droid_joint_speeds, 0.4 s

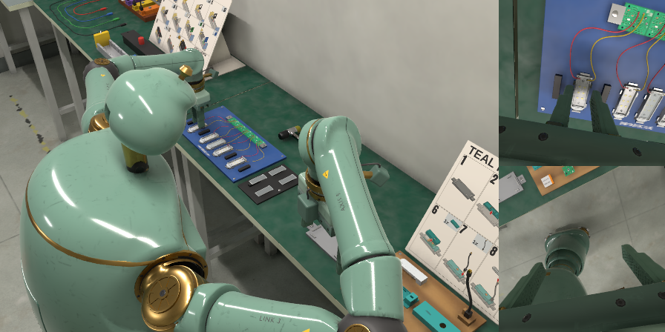R joints 130 54 -78 123 -108 139 -156, 346 -224 329, 0 0 -100, 0 -100 0, 110. L joints 77 87 -80 75 119 -90 24, 399 638 34, 1 0 -100, 17 -99 1, 25. Torso joints 265. Base. Camera -13 -796 1041, 29 72 -63, 91 -40 -4

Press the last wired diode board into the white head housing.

[0.00, 0.00, 0.00, 0.00, 0.00, 0.00, 0.00, 0.00, -0.05, -0.01, -0.02, -0.08, 0.00, 0.08, -0.06, 0.91, 0.000, 0.000, 0.000, 0.000]
